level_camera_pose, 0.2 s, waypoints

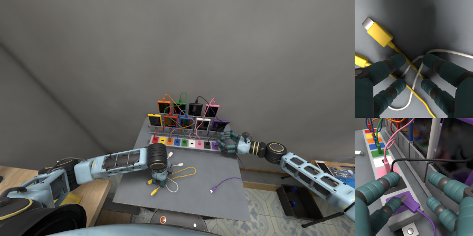R 231 542 329, -79 36 50, 53 -4 85, 33, tips 19 -24 131, 19 25 131, -19 25 132, -19 -25 131. L -68 603 170, 0 100 0, 32 0 95, 20, tips 19 18 131, 19 -18 131, -19 -18 131, -19 18 131. Base. Camera 622, 0 75 67, 100 0 0
R558635332421536550553496585033t500500500i500500500m500500500r500500500 L483651293500600500532500595020t500500500i500500500m500500500r500500500 B500500500

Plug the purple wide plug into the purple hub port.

R557637332421534550553500585033 L483651293500600500532500595019m500499500
